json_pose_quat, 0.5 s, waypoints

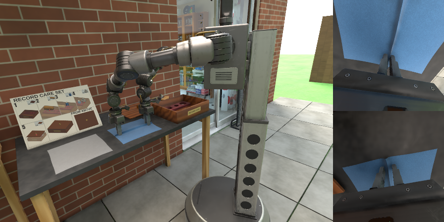R 513 43 13, 0 0 -100, -85 53 0, 21. L 622 208 13, 0 0 -100, -85 53 0, 8. Base. Camera 21 1022 491, 32 -88 -35, -95 -32 -7
{"right": {"position": [0.513, 0.043, 0.013], "rotation": [0.002, -0.485, 0.874, 0.001], "gripper": 0.021}, "left": {"position": [0.622, 0.208, 0.013], "rotation": [0.002, -0.484, 0.875, 0.000], "gripper": 0.008}, "base": [0.000, 0.000, 0.000]}

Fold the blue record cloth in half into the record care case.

{"right": {"position": [0.514, 0.042, 0.009], "rotation": [-0.001, -0.486, 0.874, 0.000], "gripper": 0.005}, "left": {"position": [0.623, 0.208, 0.009], "rotation": [-0.001, -0.484, 0.875, 0.000], "gripper": 0.000}}
